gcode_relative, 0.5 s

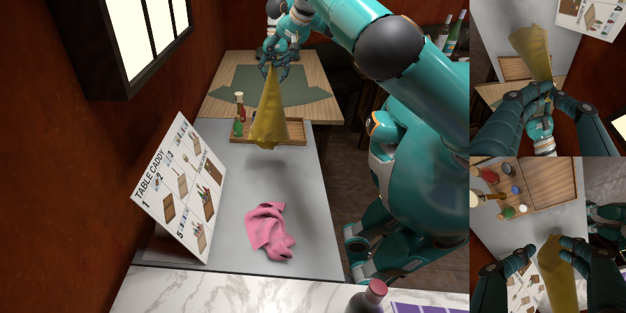R 466 -287 315, -1 14 -99, -97 24 4, 34, tips 0 -27 145, 12 25 146, -12 25 146. L 462 -116 438, 33 -41 -85, 94 8 33, 0, tips 0 6 146, 12 -1 146, -12 -4 148. Base. Camera 484 718 711, 11 -78 -61, -99 -11 -4

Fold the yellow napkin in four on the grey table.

T2 G91 G1 X-1.2 Y1.1 Z1.3 A1.0 B-0.9 C-2.9 S0.0
